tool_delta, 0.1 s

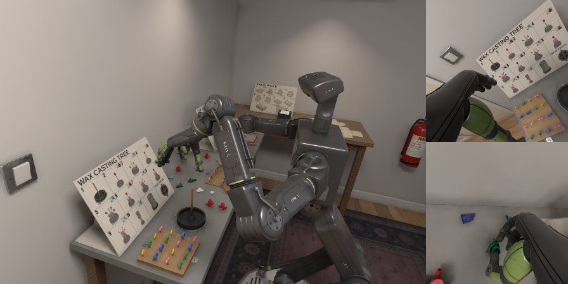R -132 702 1350, -1 100 -1, -49 0 87, 11, tips 18 28 107, 18 64 108, 6 44 65, -10 41 58, -21 40 53. L -67 377 683, -1 100 0, 95 1 -30, 96, tips 15 12 123, 21 -106 124, 4 -106 125, -13 -107 122, -28 -104 102. Base. Camera 736, 3 40 92, 100 -7 0

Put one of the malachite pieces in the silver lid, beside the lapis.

R498463467500500484489t500508497i501491496m500501499r499501499l500501499 L500501500 B500500500
